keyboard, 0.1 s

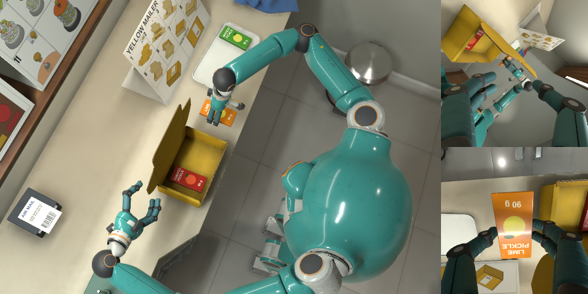R 117 1452 644, 0 100 0, -39 0 -92, 53, tips 0 -35 145, 12 35 146, -12 35 146. L -102 1313 312, 37 33 87, -55 -67 49, 60, tips 0 39 145, 12 -38 146, -12 -38 146. Base. Camera 2390, 8 94 33, 100 -9 0

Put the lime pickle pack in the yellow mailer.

R> a11 f1 s25 x15
